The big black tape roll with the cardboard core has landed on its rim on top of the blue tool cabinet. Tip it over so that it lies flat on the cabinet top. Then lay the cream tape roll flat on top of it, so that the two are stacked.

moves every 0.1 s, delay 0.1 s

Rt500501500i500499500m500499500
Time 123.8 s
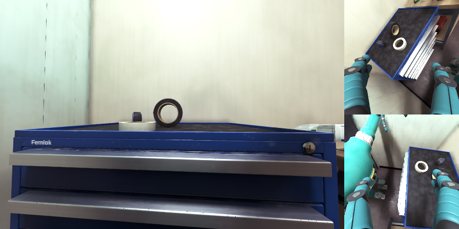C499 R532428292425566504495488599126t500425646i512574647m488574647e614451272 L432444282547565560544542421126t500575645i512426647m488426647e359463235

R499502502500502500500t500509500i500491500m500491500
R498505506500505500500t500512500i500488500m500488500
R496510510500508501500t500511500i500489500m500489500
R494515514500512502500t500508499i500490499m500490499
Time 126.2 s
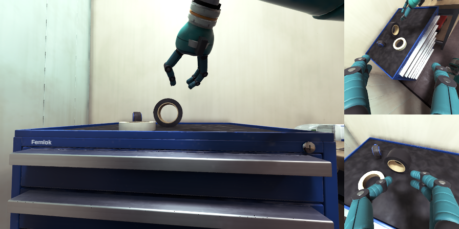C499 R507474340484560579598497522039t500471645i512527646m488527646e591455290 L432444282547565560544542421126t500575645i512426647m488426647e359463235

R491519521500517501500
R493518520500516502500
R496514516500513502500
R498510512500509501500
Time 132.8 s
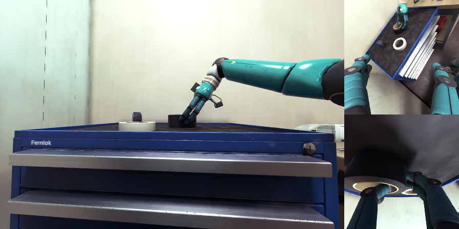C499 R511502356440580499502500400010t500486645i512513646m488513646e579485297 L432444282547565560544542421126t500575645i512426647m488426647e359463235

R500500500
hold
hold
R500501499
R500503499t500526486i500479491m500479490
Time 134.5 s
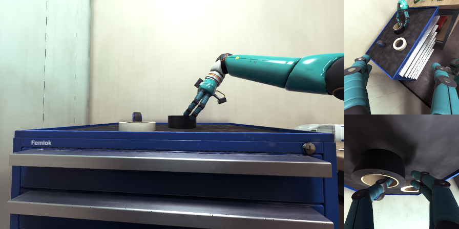C499 R515497356441581499505503400039t500471645i512527647m488527647e580482297 L432444282547565560544542421126t500575645i512426647m488426647e359464235

R499489495509487493500
R495490494509486493500
R493492493509486493500
R492492493510487494500
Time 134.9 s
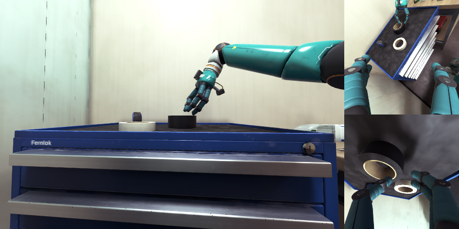C499 R515492354449586500525515404039t500471645i512528647m488528647e579476297 L432444282547565560544542421126t500575645i512426647m488426647e359463235

R492494492510487494500
R492494492509487493500
R491494493509486493500
R490495493510486494500
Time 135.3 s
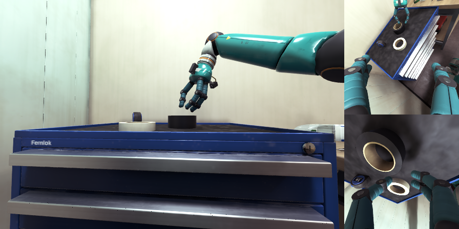C499 R512489351458591503546524414039t500471645i512528647m488528647e577473298 L432444282547565560544542421126t500575645i512426647m488426647e359463235

R490496492510487494500
R490496492509487493500e497490500
R490497493509487493500e499488499
R490497493510487494500
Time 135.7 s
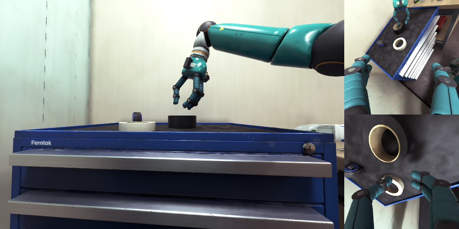C499 R508487347466594509565530430039t500471645i512528647m488528647e575469298 L432444282547565560544542421126t500575645i512426647m488426647e359464235

R490497493510486494500
R490497493509486494500
R489498493509487493500
R489499493509487493500
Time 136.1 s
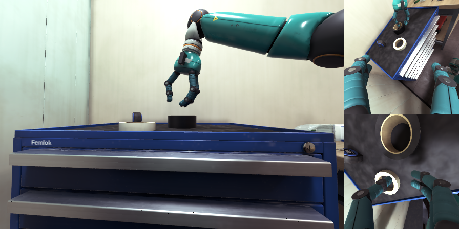C499 R504485345473595517581532450039t500471645i512528647m488528647e574466298 L432444282547565560544542421126t500575645i512426647m488426647e359463235

R489498493510487494500
R489499493510487494500
R489500493509486493500
R489500493509486493500
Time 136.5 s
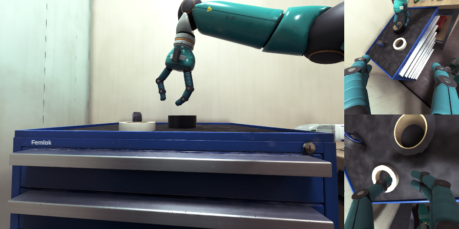C499 R499485342478594526592529472039t500471645i512528647m488528647e571464298 L432444282547565560544542421126t500575645i512426647m488426647e359463235

R489500493510487494500
R489501493510487494500
R490502494509487494500
R489502495509487494500
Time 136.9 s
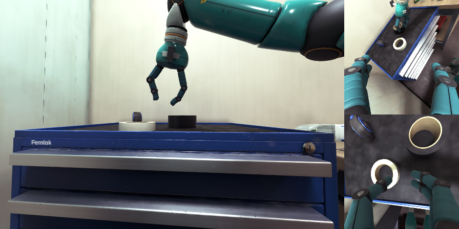C499 R494485339482592535598521496039t500471645i512528647m488528647e570462299 L432444282547565560544542421126t500575645i512426647m488426647e359463235

R489503495509486493500
R490505495510486493500
R491507497509487494500
R493508499508488495500
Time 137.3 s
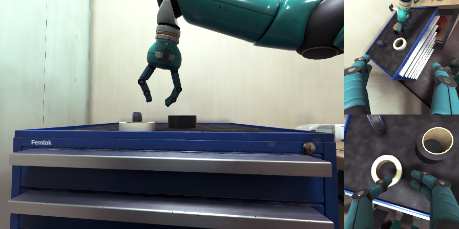C499 R489486337482588545598510519039t500471645i512528647m488528647e568462299 L432444282547565560544542421126t500575645i512426647m488426647e359463235

R495507500507490496500
R497506501505493497500
R499503500503496498500
R500501500501499499500
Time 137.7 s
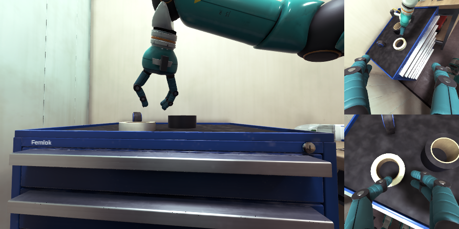C499 R487489337481584551594501534039t500471645i512528647m488528647e568463299 L432444282547565560544542421126t500575645i512426647m488426647e359463235

hold
hold
R498504506
R496510512
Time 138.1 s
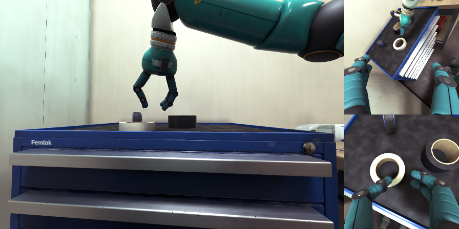C499 R487490338481584551594500535039t500471645i512528647m488528647e568463299 L432444282547565560544542421126t500575645i512426647m488426647e359463235

R495518516500500501500
R494523518t500503500i500496500m500495500
R495522514500500501500t500504500i500495500
R497519508t500504500m500495500
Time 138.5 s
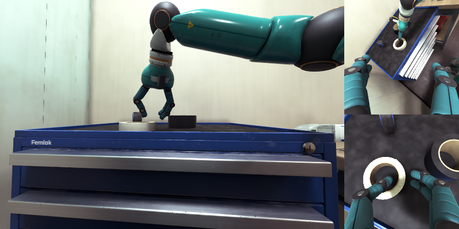C499 R485498345481584551594501535036t500473645i512526647m488526647e567467300 L432444282547565560544542421126t500575645i512426647m488426647e359463235

R499515504t500504500i500495500m500495500
R499511503t500504500i500496500
R500507502t500501500i500499500m500499500
Rt500506499i500495499m500495499
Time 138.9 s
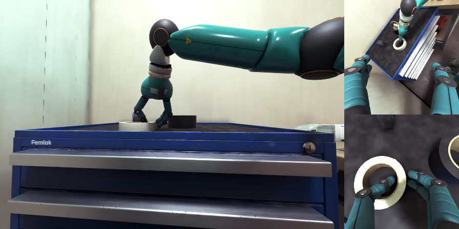C499 R484504347480584551594501534026t500477645i512521646m488520647e566471300 L432444282547565560544542421126t500575645i512426647m488426647e359463235

Rt500502500i500499500m500499500
Rt500504499i500496499m500496499
Rt500502501i500497501m500497501
R499501500t500503501i500496501m500496501
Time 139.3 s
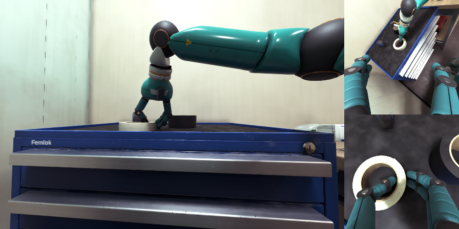C499 R484504347480584551594501535020t500481645i512518646m488518646e566471300 L432444282547565560544542421126t500575645i512426647m488426647e359463235

R499502500t500503501i500496501m500496501
Rt500504500i500495500m500494500
R500502499t500505500i500494499m500493499
Rt500501500i500494500m500498499
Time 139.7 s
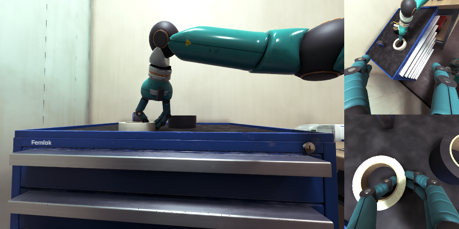C499 R484504347480583552594501534013t500484646i512513647m488515648e566472300 L432444282547565560544542421126t500575645i512426647m488426647e359463235

Rt500505498i500496499m500494498
Rt500517492i500488495m500486494
R499502500t500527485i500481490m500479490
Rt500529484i500479489m500477489
R500500500i500479489m500477489
R500495500
R501487501
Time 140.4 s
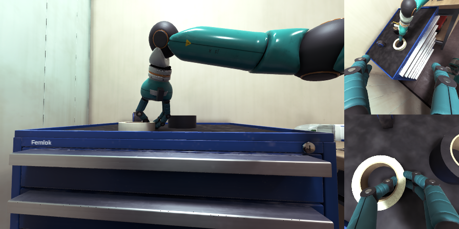C499 R484505346481584551594501535009t500486645i512511646m488512646e566472300 L432444282547565560544542421126t500575645i512426647m488426647e359463235

R505477504t500523488i500483492m500481492
R511471507t500520490i500485493m500484493
R520469513t500523488i500483492m500482492
R528471518t500526487i500481491m500479491
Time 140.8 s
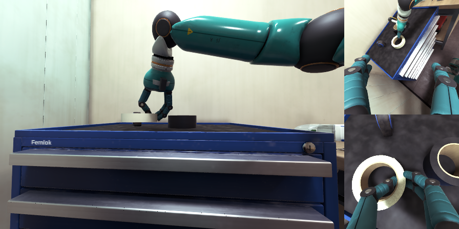C499 R486496348480584551594501534009t500485645i512511646m488513646e567467299 L432444282547565560544542421126t500575645i512426647m488426647e359463235

R534476523t500528484i500479489m500477489
R538483525
R540491526
R541496527
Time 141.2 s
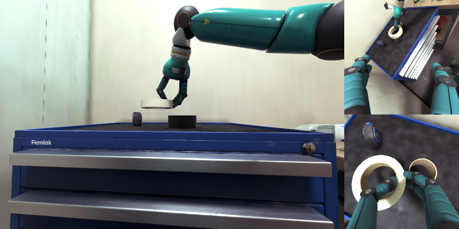C499 R501486357480584551594501535009t500486645i512511646m488512646e575462297 L432444282547565560544542421126t500575645i512426647m488426647e359463235

R538500525
R533502522
R525503517
R517503511
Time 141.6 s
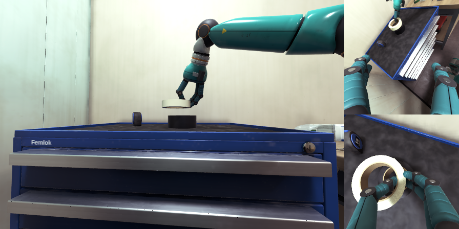C499 R517485368480584551594501535009t500486645i512511646m488512646e583464295 L432444282547565560544542421126t500575645i512426647m488426647e359463235

R508502505
hold
hold
hold
R500505500
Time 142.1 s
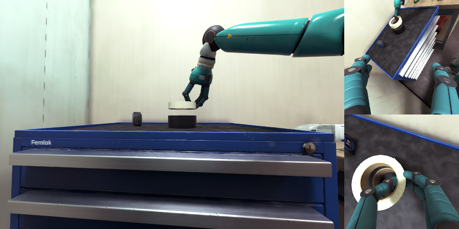C499 R522486371480584551594501535009t500486645i512511646m488512646e585464295 L432444282547565560544542421126t500575645i512426647m488426647e359463235

R500510500
R500512500499500500500
R500511500
R500510500
